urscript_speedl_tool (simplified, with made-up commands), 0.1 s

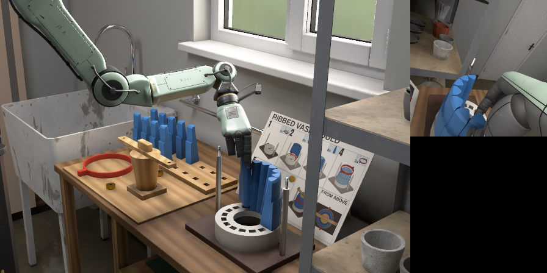R 119 599 1398, 18 98 -7, 5 -8 -100, 9, tips 20 35 148, 21 74 150, 9 53 76, -14 51 68. Camera 814, 0 35 94, 100 0 0

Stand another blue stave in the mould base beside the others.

speedl(in_tool([-0.005, -0.003, 0.007, 0.00, 0.00, 0.00]), a=5)
rq_move(255)
set_thumb([0.000, 0.000, 0.000])
set_index([0.000, 0.000, 0.000])
set_middle([0.000, 0.000, 0.000])
set_ring([0.000, 0.000, 0.000])
